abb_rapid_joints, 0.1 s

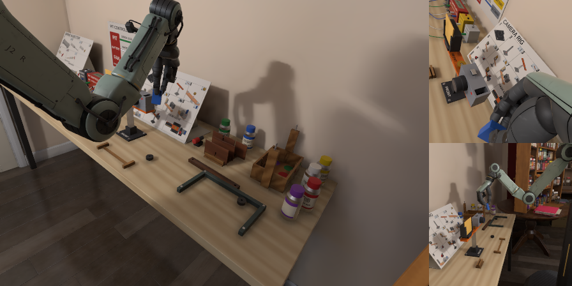R joints -54 32 104 17 -111 -12, 356 507 1083, -14 -14 -98, 20 97 -16, 10, tips 19 41 148, 31 68 150, 8 70 149, -13 52 67. Torso joints 719. Base. Camera 405 -323 1354, 18 85 -50, 98 -15 11
MoveAbsJ [-53.8,32.0,103.6,17.2,-111.3,-12.3], vmax, fine, tool0;
g_MoveTo 9.6;
Set_thumb [19.2,40.5,148.4];
Set_index [30.7,68.3,149.9];
Set_middle [7.7,70.0,149.4];
Set_ring [-13.3,51.8,67.1];
Set_torso [719.0];
Set_base [0.0,0.0,0.0];

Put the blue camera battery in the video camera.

MoveAbsJ [-54.4,34.4,102.1,24.6,-111.4,-22.2], vmax, fine, tool0;
g_MoveTo 0.0;
Set_thumb [21.6,60.0,141.6];
Set_index [28.7,57.8,145.9];
Set_middle [7.2,61.3,145.6];
Set_ring [-13.3,51.9,67.0];
Set_base [0.1,0.0,0.0];
